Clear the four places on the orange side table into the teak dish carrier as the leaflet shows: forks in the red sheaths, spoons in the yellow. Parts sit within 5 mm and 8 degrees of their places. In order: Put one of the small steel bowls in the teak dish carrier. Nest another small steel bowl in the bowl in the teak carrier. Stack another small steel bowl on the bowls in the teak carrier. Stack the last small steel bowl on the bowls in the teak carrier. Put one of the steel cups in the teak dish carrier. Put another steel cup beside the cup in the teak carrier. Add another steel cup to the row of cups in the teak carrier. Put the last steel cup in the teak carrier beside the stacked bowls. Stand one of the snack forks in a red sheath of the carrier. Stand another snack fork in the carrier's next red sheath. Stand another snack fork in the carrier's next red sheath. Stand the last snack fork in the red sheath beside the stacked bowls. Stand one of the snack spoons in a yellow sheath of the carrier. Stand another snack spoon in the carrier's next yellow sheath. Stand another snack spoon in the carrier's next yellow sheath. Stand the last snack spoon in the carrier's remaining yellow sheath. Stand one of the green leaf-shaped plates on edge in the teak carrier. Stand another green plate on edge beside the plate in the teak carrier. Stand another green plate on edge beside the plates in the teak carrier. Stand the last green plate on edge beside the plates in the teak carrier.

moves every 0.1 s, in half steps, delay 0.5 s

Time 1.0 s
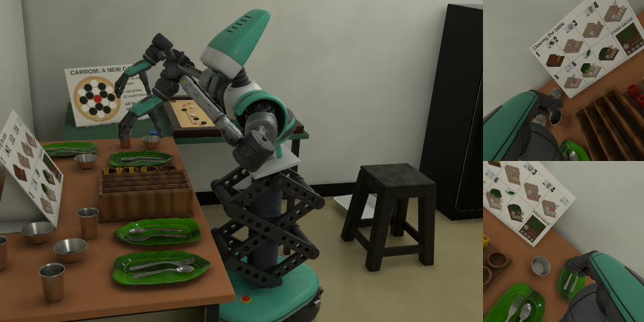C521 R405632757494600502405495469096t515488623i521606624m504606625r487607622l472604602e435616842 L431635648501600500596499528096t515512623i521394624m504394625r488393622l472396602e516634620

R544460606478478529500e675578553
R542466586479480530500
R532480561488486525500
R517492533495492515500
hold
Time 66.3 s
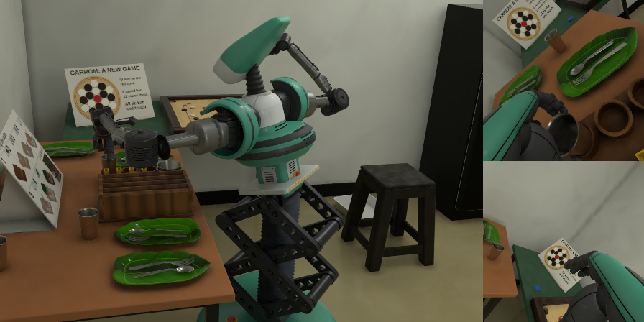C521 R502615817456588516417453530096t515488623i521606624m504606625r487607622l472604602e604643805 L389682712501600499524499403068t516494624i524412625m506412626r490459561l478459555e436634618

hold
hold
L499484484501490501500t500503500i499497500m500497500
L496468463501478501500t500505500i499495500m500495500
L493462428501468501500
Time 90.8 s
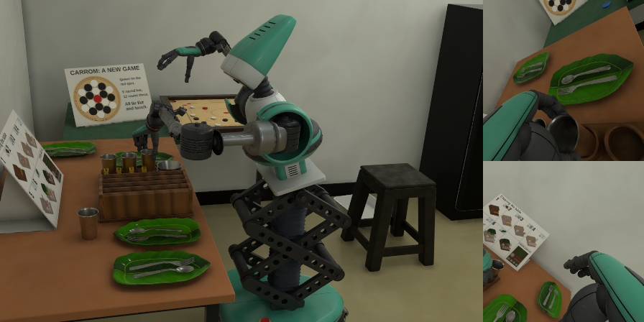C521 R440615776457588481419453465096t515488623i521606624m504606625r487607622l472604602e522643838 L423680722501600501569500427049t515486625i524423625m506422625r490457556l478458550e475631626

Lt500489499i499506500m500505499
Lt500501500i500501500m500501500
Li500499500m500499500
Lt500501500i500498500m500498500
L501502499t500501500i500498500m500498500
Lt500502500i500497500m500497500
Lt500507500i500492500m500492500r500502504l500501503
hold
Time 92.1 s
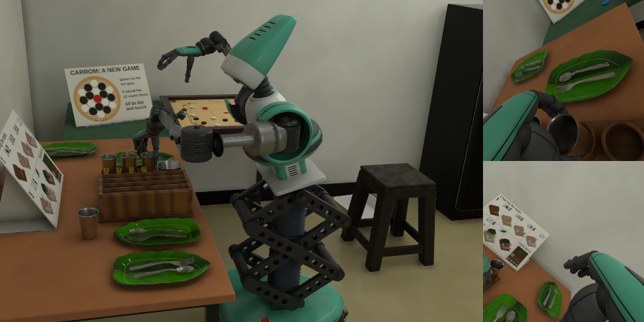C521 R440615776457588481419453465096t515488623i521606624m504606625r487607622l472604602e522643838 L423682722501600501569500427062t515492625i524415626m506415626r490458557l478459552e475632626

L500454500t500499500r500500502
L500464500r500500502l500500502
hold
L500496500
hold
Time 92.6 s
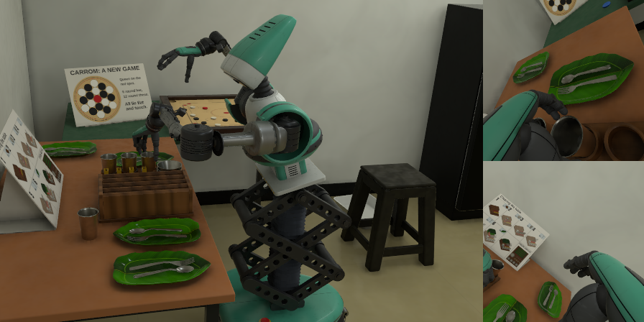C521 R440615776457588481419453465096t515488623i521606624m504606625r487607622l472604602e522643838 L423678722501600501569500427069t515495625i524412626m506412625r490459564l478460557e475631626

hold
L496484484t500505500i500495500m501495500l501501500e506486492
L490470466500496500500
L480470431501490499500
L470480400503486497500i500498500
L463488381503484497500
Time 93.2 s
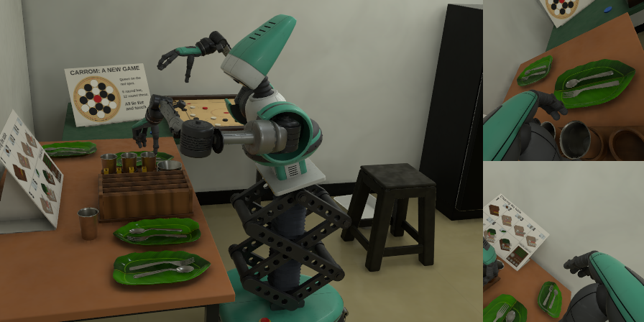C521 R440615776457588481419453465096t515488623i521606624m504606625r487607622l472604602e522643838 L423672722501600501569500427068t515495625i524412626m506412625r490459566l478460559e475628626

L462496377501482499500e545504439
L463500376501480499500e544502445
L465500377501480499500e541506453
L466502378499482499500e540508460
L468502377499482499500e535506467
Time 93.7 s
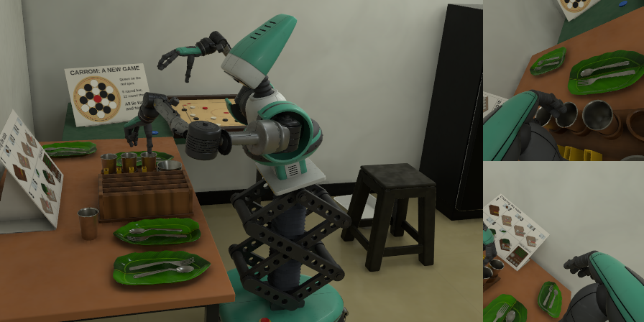C521 R440615776457588481419453465096t515488623i521606624m504606625r487607622l472604602e522643838 L418666704501600502574501433078t515499625i524407626m507407625r490459566l479461559e480627618

L469504376497482500500e535506470
L472504376497482500500e533506474
L473502377497482500500e528504480
L475506376496484501500e525504482
L476508377497484503500e522506485
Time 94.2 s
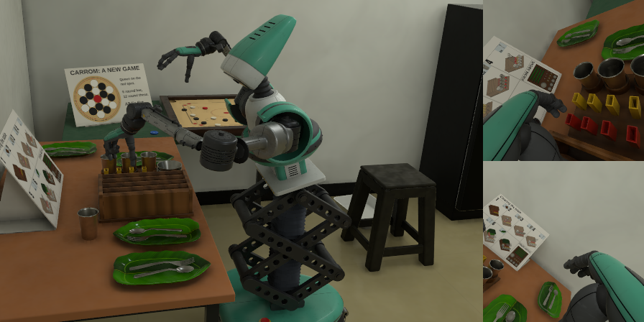C521 R440615776457588481419453465096t515488623i521606624m504606625r487607622l472604602e522643838 L408666671502600504585500447078t515500625i524407626m507407625r490459566l479461559e492628604

L478510376497484503500e519506488
L480514379496486501500e510506493
L484522389496488501500e504510496
L489526420e503510497
L495528453499496501500
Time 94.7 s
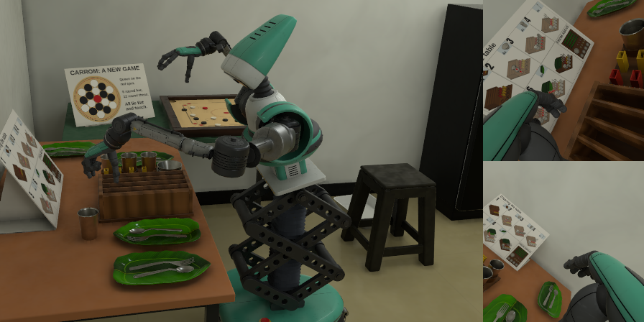C521 R440615776457588481419453465096t515488623i521606624m504606625r487607622l472604602e522643838 L400668633501600502593500463078t515500625i524407626m507407625r490459566l479461559e501630596

L498516480
hold
hold
L500500500
hold
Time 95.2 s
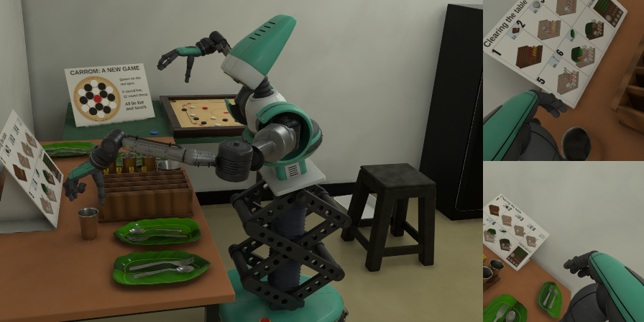C521 R440615776457588481419453465096t515488623i521606624m504606625r487607622l472604602e522643838 L397674608500600500596500471078t515500625i524407626m507407625r490459566l479461559e503633595

L501502501t500498500i500502500m500503500
L506510503t500496500i500504500m500505500
L508522503
L507532502t499496500i500504500m500503500
L504536502i500501500
L501534501t500491500i499504500m500505499r500500498l500499499
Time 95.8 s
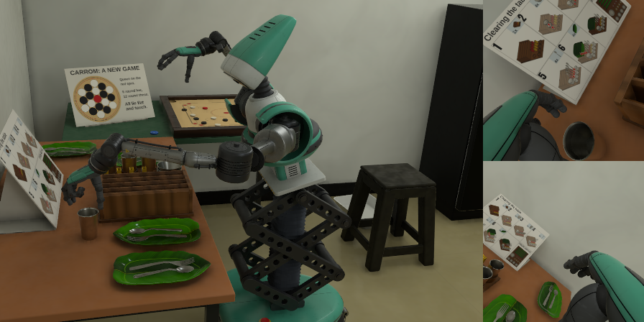C521 R440615776457588481419453465096t515488623i521606624m504606625r487607622l472604602e522643838 L397675607500600500596500472078t515500625i524407626m507407625r490459566l479461559e503633595

L501528501t500499500i499500500m500501500r500501500l500500501
L501514501t500493500i500504500m500504500r500500499l500500499
L500504500t500503500i501500500m500498501r500500501l500500501
Lm500498500
hold
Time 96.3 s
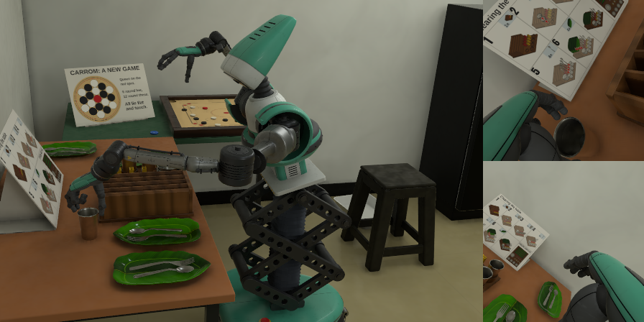C521 R440615776457588481419453465096t515488623i521606624m504606625r487607622l472604602e522643838 L398681608500600500596500472068t515495625i524411626m507412625r490459566l479461559e504636594

Lt500498500i500502500m500504500
Lt500496500i500504500
Lm500505500
Lt500496500i500504500m500505500
Lt500497500i500505500m500505500
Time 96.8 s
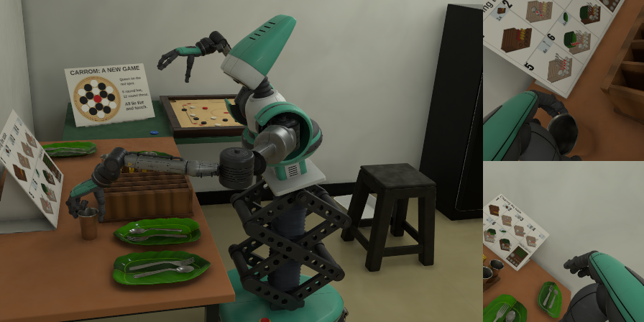C521 R440615776457588481419453465096t515488623i521606624m504606625r487607622l472604602e522643838 L398685608500600500596500472063t515492625i524414626m507414626r490460566l479461559e504637594

Lt500496500m500505500
Lt500501500i500505500m500500499
Li500505500
Li500501500m500501500
Lt500491499i499503499m500505499r500500499l500500499
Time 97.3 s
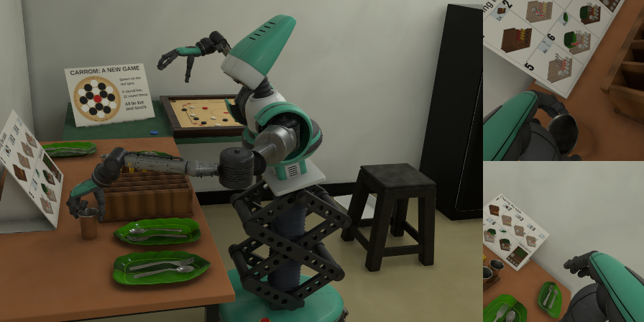C521 R440615776457588481419453465096t515488623i521606624m504606625r487607622l472604602e522643838 L398685608500600500596500472056t515489625i524417626m507418626r490460566l479461560e504637594

Lt501482498i499506499m499508499r500500497l500500497
Lt501478497i499509499m499510498l501500497
L500496500r500500497
L500476500t501479496i499512498m500512497r500500497l501499498
L501450501l501500498
L510420510r500500497l500500498
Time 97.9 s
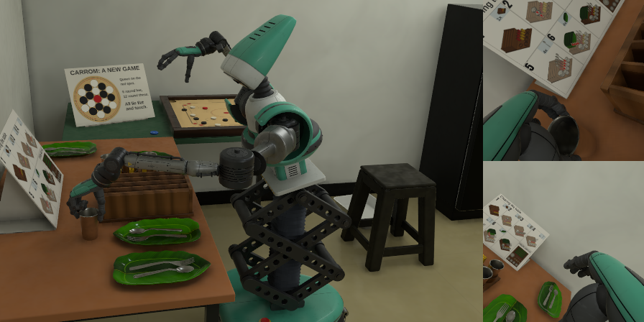C521 R440615776457588481419453465096t515488623i521606624m504606625r487607622l472604602e522643838 L398685608500600500596500472052t515489625i524423626m507421625r490460566l479461560e504637594

L518400525500502497500r500500497l500500498e504460499
L531398548502504496500e513458496
L546412570502508496500m500511498r500499497l500499498
L555434585502510493500
L556450598503512492500
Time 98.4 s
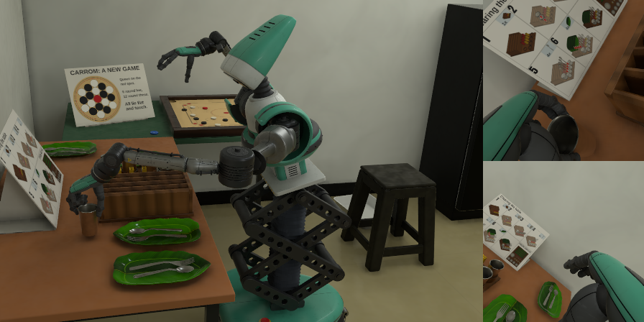C521 R440615776457588481419453465096t515488623i521606624m504606625r487607622l472604602e522643838 L398680608499600500596500472049t515487624i524423625m506422625r490460561l479460555e504636594

L557466605503514492500r499499499l500499499
L558474610504516493500e497488503
L557482611504516493500e494482505
L554490614504516493500r500498499
L552494615504518493500
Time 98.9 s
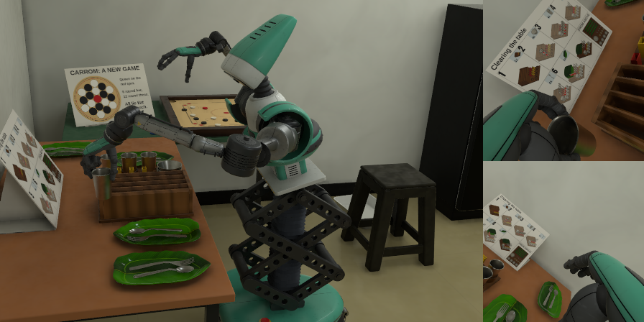C521 R440615776457588481419453465096t515488623i521606624m504606625r487607622l472604602e522643838 L408656623502600501594498467049t515487624i524424625m506423625r490459557l479460552e508627593

L551498616504518493500
L548502616504516493500
L547504618504514496500e461488528
L544508618503514497500e458482534
L541510618504516499500
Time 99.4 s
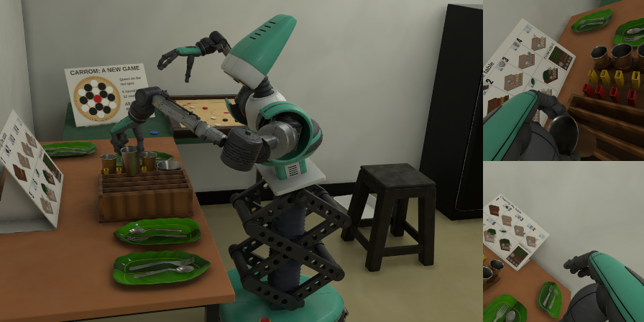C521 R440615776457588481419453465096t515488623i521606624m504606625r487607622l472604602e522643838 L423650653508600502589494454049t515487624i524424625m506423625r490458556l478459552e507623594

L538514620504514502500
L535516620501514504500
L530524620501514507500e445486567
L520532615500512511500
L504554595498510515500
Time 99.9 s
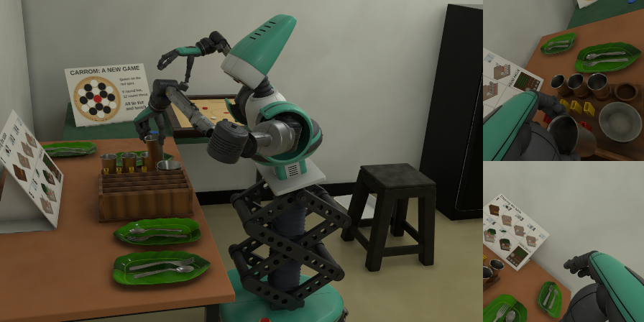C521 R440615776457588481419453465096t515488623i521606624m504606625r487607622l472604602e522643838 L436651685513599503580491441049t515487624i524424625m506423625r490457556l478459551e496620601

L489570570497510517500
L486568535498506513500
L491552508
L496528498
hold
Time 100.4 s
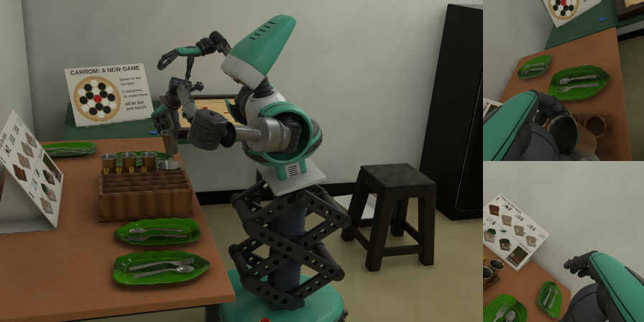C521 R440615776457588481419453465096t515488623i521606624m504606625r487607622l472604602e522643838 L444657717509600502572495431049t515487624i524424625m506423625r490457556l478459551e481617618

L499500499
hold
hold
hold
L499512501500500503500
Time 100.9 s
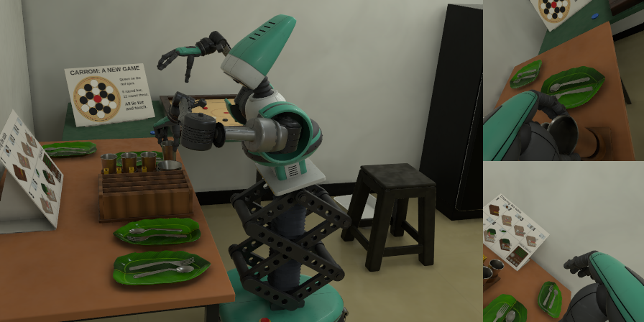C521 R440615776457588481419453465096t515488623i521606624m504606625r487607622l472604602e522643838 L441672726501600500569500428049t515487624i524424625m506423625r490457556l478459551e476623625

L497526503e499506501
L499534501e499510501
L500532500e499512499
L500530500
L500524500
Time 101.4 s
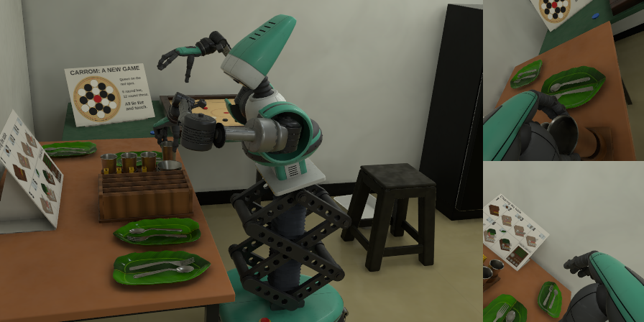C521 R440615776457588481419453465096t515488623i521606624m504606625r487607622l472604602e522643838 L441673726500600500569500428049t515487624i524424625m506423625r490457556l478459551e476623625

L500514500
hold
hold
hold
Lt501484498i498508499m501509498
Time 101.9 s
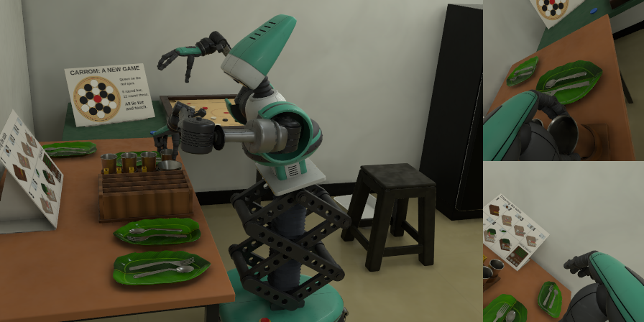C521 R440615776457588481419453465096t515488623i521606624m504606625r487607622l472604602e522643838 L441681727499600500569501428049t515487624i524424625m506423625r490457556l478459551e475626626

Lt500495500i499503500m500503500
Lt500501500i500499500m500499500
Lt500501500
Lt500501500i500498500m500498500
Lt500502500i500498500m500498500
Lt500505500i500493500m500494500r500501501l500501501
Lt500507500i500491500m500491500r500500503l500501504
Lt500504500r500501505l500501503
Lr500503505l501502503
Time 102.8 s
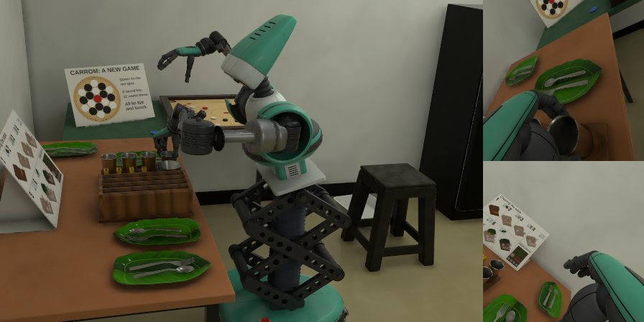C521 R440615776457588481419453465096t515488623i521606624m504606625r487607622l472604602e522643838 L441682727499600500569501428053t515489624i524422625m506421626r490457556l478459551e475627626

L500496500r500502505l501502503
L500484500r500501504l501501503
L501468499
L501450499r500500502l500500502
L501440501r500500502
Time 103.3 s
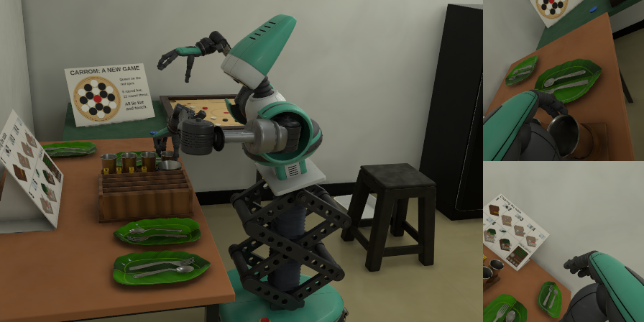C521 R440615776457588481419453465096t515488623i521606624m504606625r487607622l472604602e522643838 L441682727499600500569501428068t515495624i524412626m506412626r490458561l478460555e475627626

L500448500
L500462500e504478499
L500480500l500499501
hold
hold
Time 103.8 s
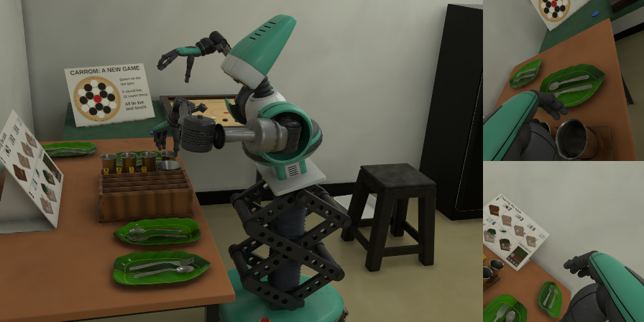C521 R440615776457588481419453465096t515488623i521606624m504606625r487607622l472604602e522643838 L441674727499600500569501428068t515495624i524412626m506412626r490460565l479461558e476624625

hold
hold
Lt500502500i499497500m500505498
Lt500507501i496491501m499522490
Lt500513500i493486499m499537472
Lt500514499i493487498m500537460
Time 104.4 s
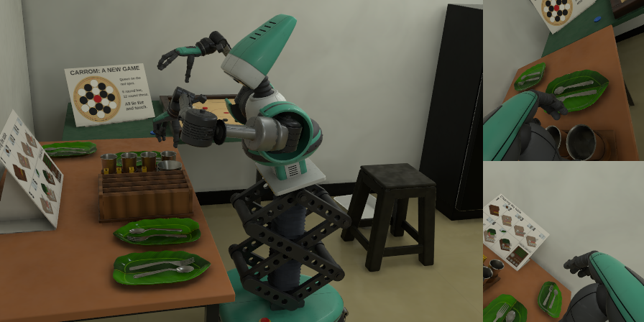C521 R440615776457588481419453465096t515488623i521606624m504606625r487607622l472604602e522643838 L441667727499600500569501428068t515495624i524412626m506412626r490459566l478461560e476620626

Lt500510498i495492498m501522462
Lm500508477
Lm501501491
Lm500500496
L502496496t500497501i499503501
L499490479t500492501i499508501m500500499
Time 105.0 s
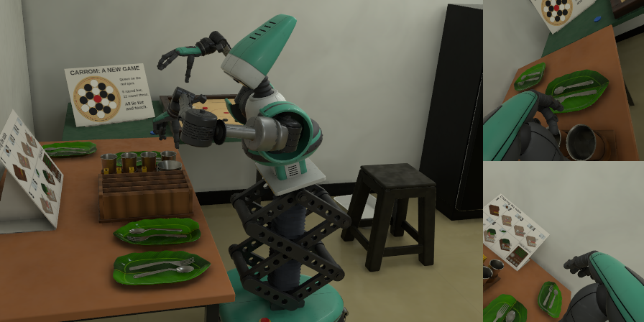C521 R440615776457588481419453465096t515488623i521606624m504606625r487607622l472604602e522643838 L441667727499600500569501428069t515507624i518398625m505449598r490459566l478461560e476620626

L500484456497500500500t500489501i500512501
L501486422494500500500t500488500i500512500
L503492391493502501500t500489500i500511500e555504419
L509496374492502500500t500488500i500512500e571506409
L513498370492502497500t500486500i500512500e579510415
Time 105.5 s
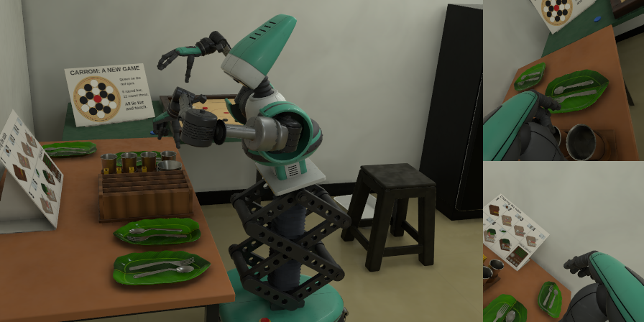C521 R440615776457588481419453465096t515488623i521606624m504606625r487607622l472604602e522643838 L441667726499600500569501428069t515511623i515397625m506456574r490459566l478461560e477620624

L516498370493502496500t500487500i500511500e588514421
L517496372495504494500t500489500i500512500e593516430
L520494372495508491500t500491500i500512500e594520440
L519494370496510490500t500491500i500506500e592518452
L515496369501512486500t500498500e586516464
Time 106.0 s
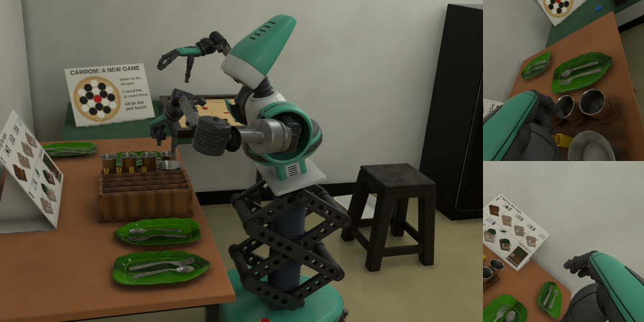C521 R440615776457588481419453465096t515488623i521606624m504606625r487607622l472604602e522643838 L442664703499600496569498428044t515494624i515415626m506456574r490459566l478461560e488620608

L513498367505514482500t501496499i501507498m500500499r500500499l501500499
L508504367508518479500t500499500i500503500m500501500r500501500l501500500
L502510367511522476500t500498500i500502500m500501500
L493520370515526472500t501491498i501507498m500500499r500500498l500500499
L486534374519528471500t500497500i500499500m500499500r500499500l500501500
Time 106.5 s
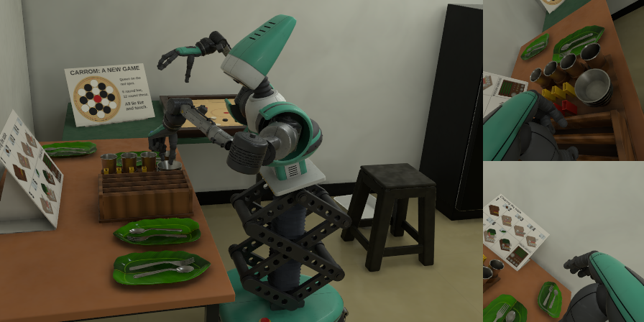C521 R440615776457588481419453465096t515488623i521606624m504606625r487607622l472604602e522643838 L447663669503600492565492424018t515477624i515432626m506456574r490459566l478461560e514625590

L479554383521530470500t500495499i500505499m500499500r500500499l500500499e443514515
L474572396521530470500t499503501i499496501m500500501r500500501l500500501
L473590418518528475500
L477602443515524481500
L487588468509516486500
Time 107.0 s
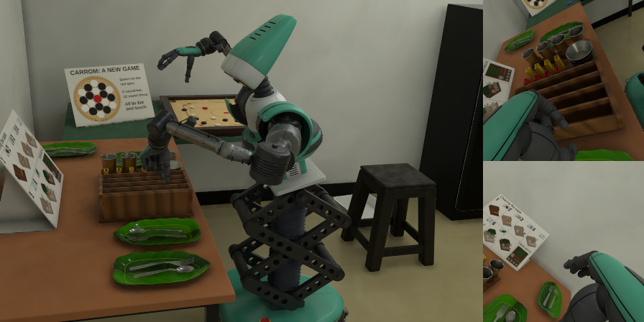C521 R440615776457588481419453465096t515488623i521606624m504606625r487607622l472604602e522643838 L449665633521598499548489413011t515473624i516437625m506457574r490460566l479461559e526630586

L495562488503508492500
L497532497500504497500
hold
L500500500
hold
